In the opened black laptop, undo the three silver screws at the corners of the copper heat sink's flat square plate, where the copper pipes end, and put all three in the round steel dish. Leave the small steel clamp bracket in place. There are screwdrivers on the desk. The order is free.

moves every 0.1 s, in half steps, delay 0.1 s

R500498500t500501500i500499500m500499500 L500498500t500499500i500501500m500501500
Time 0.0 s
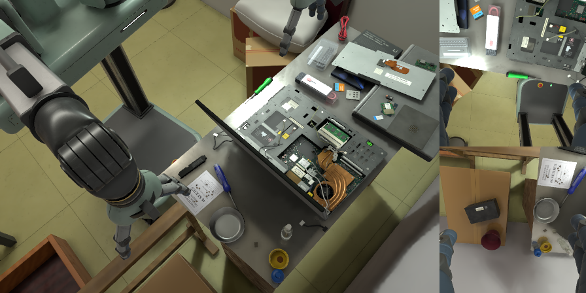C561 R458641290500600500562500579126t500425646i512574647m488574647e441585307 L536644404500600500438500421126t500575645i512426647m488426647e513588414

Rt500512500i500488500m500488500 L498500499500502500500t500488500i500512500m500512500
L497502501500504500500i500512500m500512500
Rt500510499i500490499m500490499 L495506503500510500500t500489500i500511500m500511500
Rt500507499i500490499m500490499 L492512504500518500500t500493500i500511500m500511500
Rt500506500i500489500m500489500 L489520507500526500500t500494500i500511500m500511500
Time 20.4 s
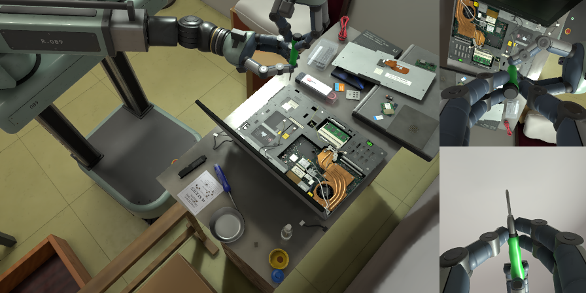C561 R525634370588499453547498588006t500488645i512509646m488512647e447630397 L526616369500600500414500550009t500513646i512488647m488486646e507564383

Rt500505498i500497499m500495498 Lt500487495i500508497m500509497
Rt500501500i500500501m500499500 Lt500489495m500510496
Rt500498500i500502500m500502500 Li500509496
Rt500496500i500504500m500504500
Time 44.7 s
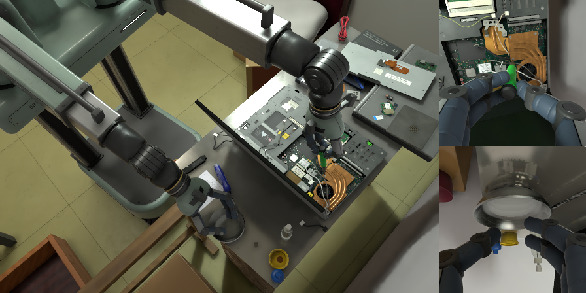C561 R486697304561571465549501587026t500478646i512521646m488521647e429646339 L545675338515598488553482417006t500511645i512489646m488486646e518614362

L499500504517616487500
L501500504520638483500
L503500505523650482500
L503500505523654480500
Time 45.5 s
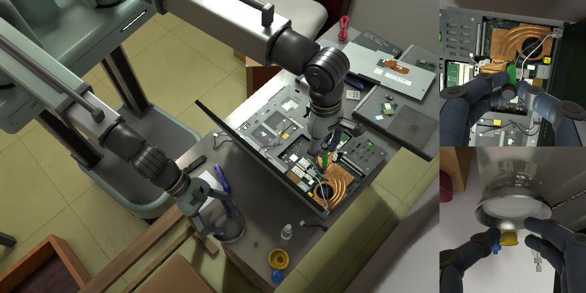C561 R486697304561571465549501587026t500478646i512521646m488521647e429646339 L546674339514598488418505442006t500511645i512488646m488487646e519614363

L504498499523656480500i500513495m500513496
L504498499523656480500
L505498497523656480500
L503498497523656482500
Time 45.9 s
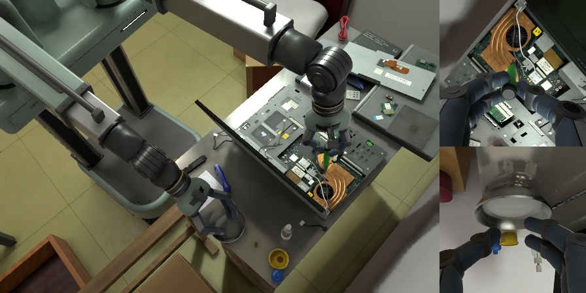C561 R486697304561571465549501587026t500478646i512521646m488521647e429646339 L547674339514598488405517527006t500511645i512488646m488487646e519614363

L504500495523656482500
L501500496523656482500
L499500496523656482500
L499500496523656480500
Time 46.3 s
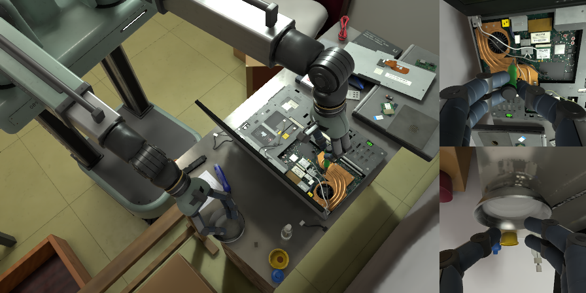C561 R486697304561571465549501587026t500478646i512521646m488521647e429646339 L547674339514598488464516592006t500511645i512488646m488487646e520614362

L497500495523654480500
L497500495523654480500
L495500496523656482500
L495500496523656482500
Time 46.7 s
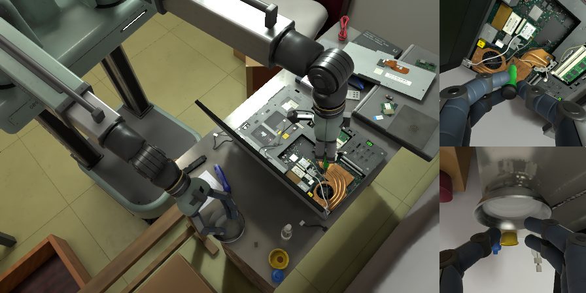C561 R486698304561571465549501587026t500478646i512521646m488521647e429646339 L547674338515598488549503587006t500511645i512488646m488487646e519614361

L494500498523656482500
L494500498523656480500
L496500501523656480500
L496500501521648481500
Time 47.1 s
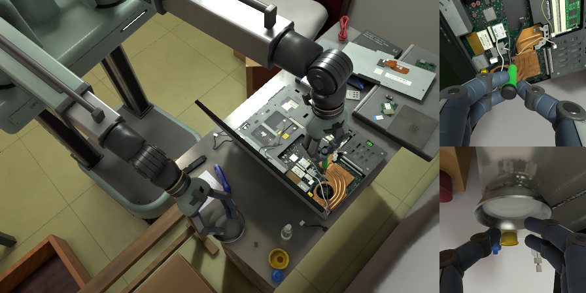C561 R486698304561571465549501587026t500478646i512521646m488521647e429646339 L546674337514598488598488517006t500511645i512488646m488487647e519614361

L497500501515606486500
L497500501509558492500
L499500502503522497500
hold
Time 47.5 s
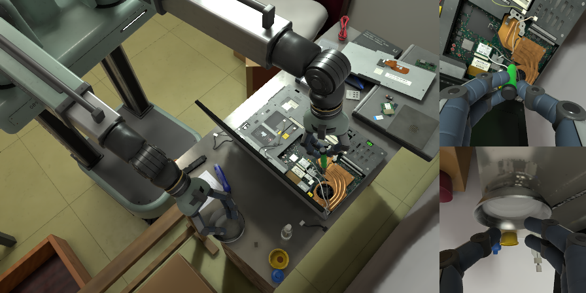C561 R486697304561571465549501587026t500478646i512521646m488521647e429646339 L546674338514598488590482461006t500511645i512488646m488487647e518614361

L500500500
hold
L501502498497480503500
L503504499492444506500
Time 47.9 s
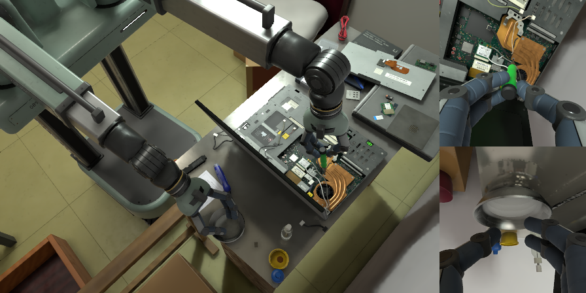C561 R486697304561571465549501587026t500478646i512521646m488521647e429646339 L546674338514598488590482460006t500511645i512488646m488487647e518614361

L504504499486404512500
L505504497481374515500
L507504498477356518500
L506504500477348520500
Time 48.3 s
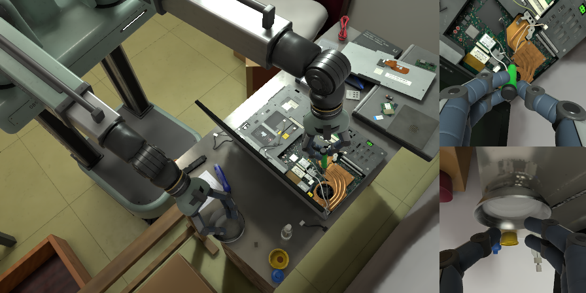C561 R486697304561571465549501587026t500478646i512521646m488521647e429646339 L546674337515598487597488522006t500511645i512489646m488487647e519614361

L508504501477344520500
L508504502477342520500
L507504504477342520500
L504504506477342520500
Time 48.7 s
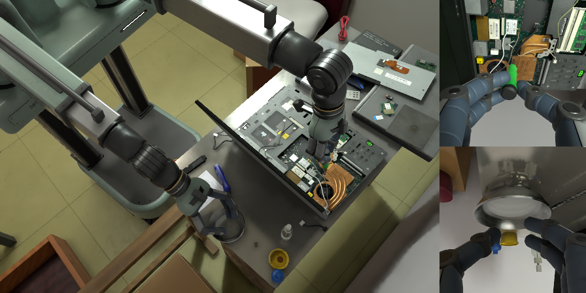C561 R486697304561571465549501587026t500478646i512521646m488521647e429646339 L547674338515598488545504589006t500511645i512489646m488487647e519614361

L504504506476344522500
L504506508476344522500
L502506507477344520500
L500506506477342520500
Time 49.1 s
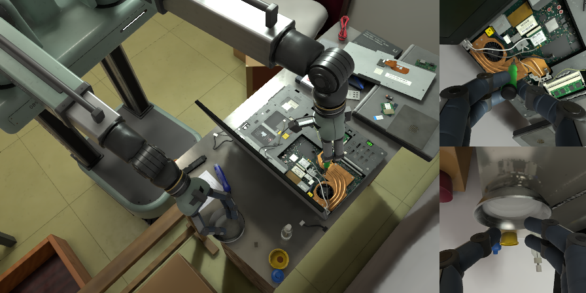C561 R486697304561571465549501587026t500478646i512521646m488521647e429646339 L548674338515598487470516594006t500511645i512489646m488487647e520614362

L498506506477342520500
L496506505477342520500t500486494i500511495m500514494
L496506505476344522500
L494506504476344522500
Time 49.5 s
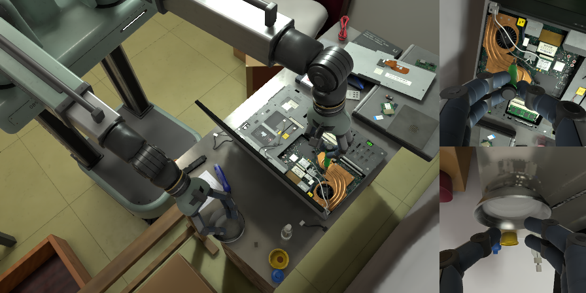C561 R486697304561571465549501587026t500478646i512521646m488521647e429646339 L547674339515598488408518534006t500511645i512489646m488487646e519614363

L495506503477344520500
L494506500477342520500
L494506498477342520500
L495506496477342520500
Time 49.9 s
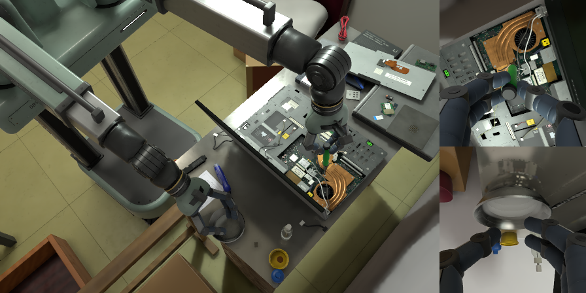C561 R486697304561571465549501587026t500478646i512521646m488521647e429646339 L546674340515598488415506448006t500511645i512489646m488487646e518614363

L495506496477342520500
L496504494477344520500
L498504493477344520500
L500504494477344520500
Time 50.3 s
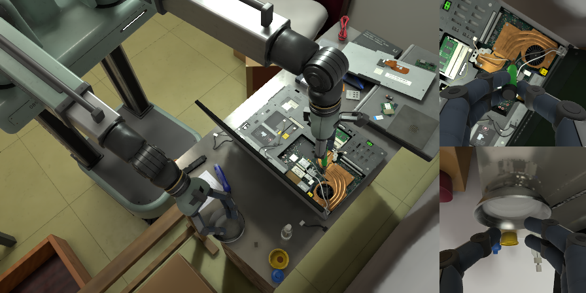C561 R486697304561571465549501587026t500478646i512521646m488521647e429646339 L545675339515598488486490402006t500511645i512489646m488487646e518614363

L500504494480368517500
L501504496486416510500
L501504498494460504500
hold
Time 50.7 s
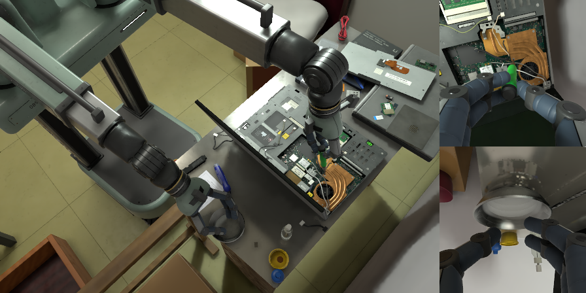C561 R486697304561571465549501587026t500478646i512521646m488521647e429646339 L545674338515598487552482416006t500511645i512489646m488487646e518614362

hold
hold
L500502500506536496500
L501498503511576491500
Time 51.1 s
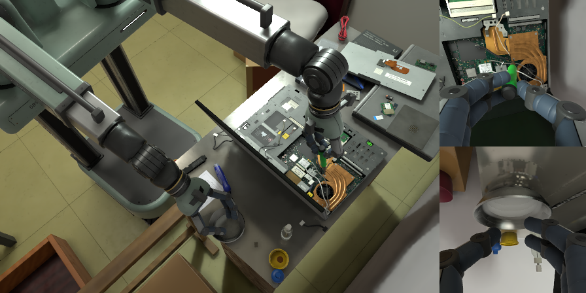C561 R486697304561571465549501587026t500478646i512521646m488521647e429646339 L545674338515598488553482417006t500511645i512489646m488487646e517614362

L501498504517616487500
L502500507520636483500
L502500507523648482500
L504500506523652480500
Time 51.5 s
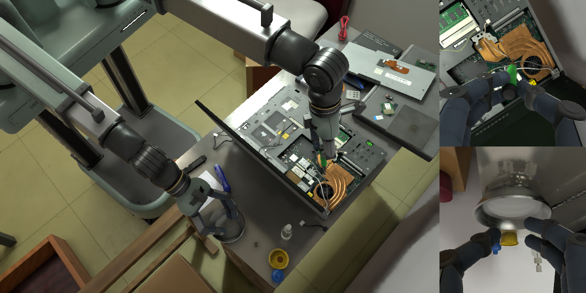C561 R486698304561571465549501587026t500478646i512521646m488521647e429646339 L545674339514598488492489401006t500512645i512489646m488487646e518614363

L505498504523654480500
L508498502523656480500
L508498502523656480500
L506498500523656480500
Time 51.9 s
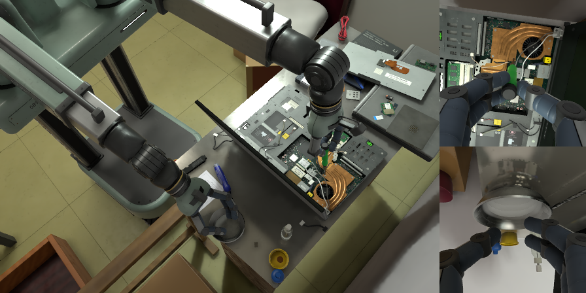C561 R486697304561571465549501587026t500478646i512521646m488521647e429646339 L546674340515598488418505442006t500512645i512489646m488487646e519614363

L506498500523656480500
L505498497523656480500
L505498497523654480500
L504498495523654480500
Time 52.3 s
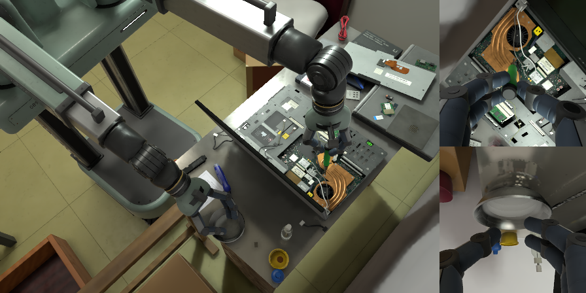C561 R486697304561571465549501587026t500478646i512521646m488521647e429646339 L547674340515598488405518528006t500512645i512489646m488487646e519614363

L502498494523654480500
L500498494523656480500
L500498494523656480500
L498498493523656480500
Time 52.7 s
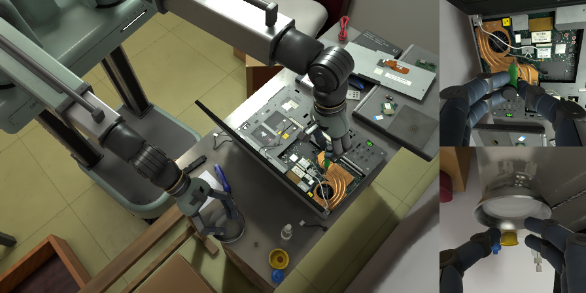C561 R486698304561571465549501587026t500478646i512521646m488521647e429646339 L548674339515598488464517592006t500512645i512489646m488487646e520613362

L498498493523656480500
L496500494523654480500
L495500496523654480500
L492500498523654480500
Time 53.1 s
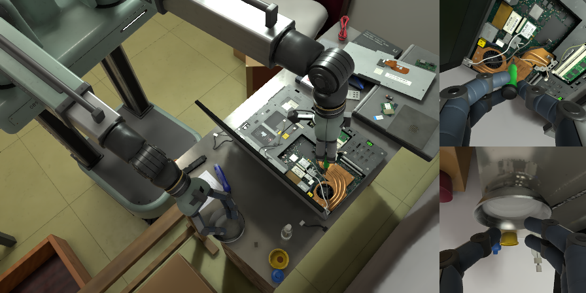C561 R486698304561571465549501587026t500478646i512521646m488521647e429646339 L547674338515598488549504587006t500511645i512489646m488487646e519613361

L492500499523656480500
L494500500523656480500
L493500502523656480500
L495500503523648482500
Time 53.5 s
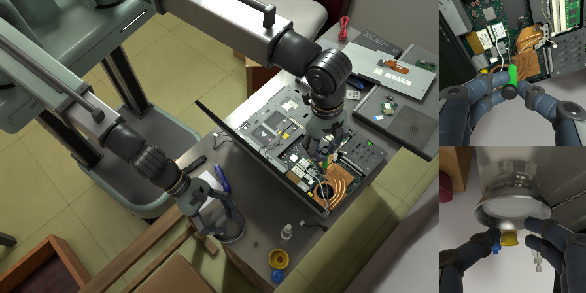C561 R486698304561571465549501587026t500478646i512521646m488521647e429646339 L546674337515598487598488517006t500512645i512489646m488487646e518614362

L495500503517606487500
L497500501509558492500
L500500500503522497500
hold
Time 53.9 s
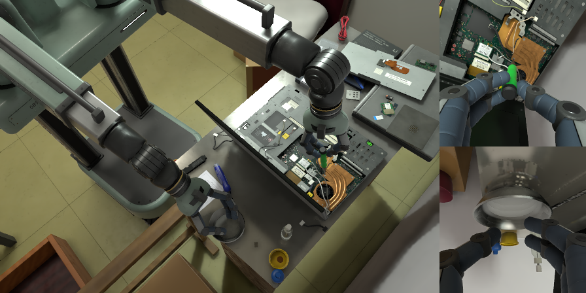C561 R486698304561571465549501587026t500478646i512521646m488521647e429646339 L546674338515598488590482461006t500511645i512489646m488487646e518614362

hold
hold
L501502498494462504500
L503504499489424509500
